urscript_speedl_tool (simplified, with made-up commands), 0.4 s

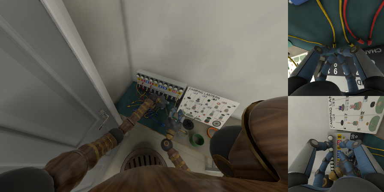R 278 730 364, 44 0 90, -64 70 31, 36, tips 0 -28 179, 27 0 179, 0 27 179, -28 0 178. L 221 905 545, 49 82 30, -86 41 29, 18, tips 0 19 179, 19 0 179, 0 -19 179, -19 0 179. Base. Head -10 54. Camera 946, 0 81 58, 100 0 0

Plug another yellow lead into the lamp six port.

right: speedl(in_tool([0.000, 0.000, 0.000, 0.00, 0.00, 0.00]), a=5)
right: rq_move(208)
right: set_thumb([0.000, 0.000, 0.000])
right: set_index([0.000, 0.000, 0.000])
right: set_middle([0.000, 0.000, 0.000])
right: set_ring([0.000, 0.000, 0.000])
left: speedl(in_tool([0.015, -0.002, 0.035, 0.01, -0.03, 0.01]), a=5)
left: rq_move(230)
left: set_thumb([0.000, 0.000, 0.000])
left: set_index([0.000, 0.000, 0.000])
left: set_middle([0.000, 0.000, 0.000])
left: set_ring([0.000, 0.000, 0.000])
set_base([0.000, 0.000, 0.000])
set_head([0.00, 0.00])
